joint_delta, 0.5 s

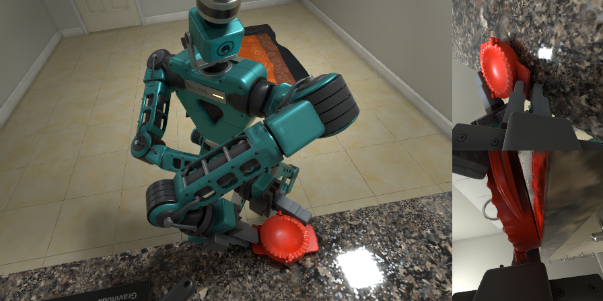R joints 63 -23 -84 79 -157 16 -51, 276 409 16, 3 100 -4, 0 -4 -100, 0. L joints -42 145 36 95 121 -107 74, 384 335 24, -43 45 -78, 48 -62 -62, 14. Torso joints 43. Camera 589 487 549, -52 -46 -72, -59 80 -9

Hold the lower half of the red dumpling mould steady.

R504501510513521518482500 L517506508485512481489512 T498
